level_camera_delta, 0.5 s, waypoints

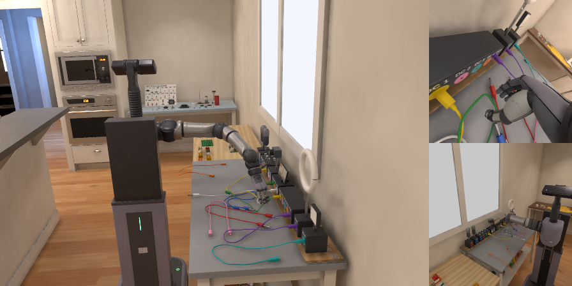R 203 711 1431, 18 97 15, 12 13 -98, 38, tips 12 14 104, 17 64 105, 4 65 106, -11 65 102. Base. Camera 1582, -1 29 96, 100 4 0

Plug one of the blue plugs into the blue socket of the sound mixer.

R411503537486543502485t500508499i500491500m500492500r500492500 B500500500
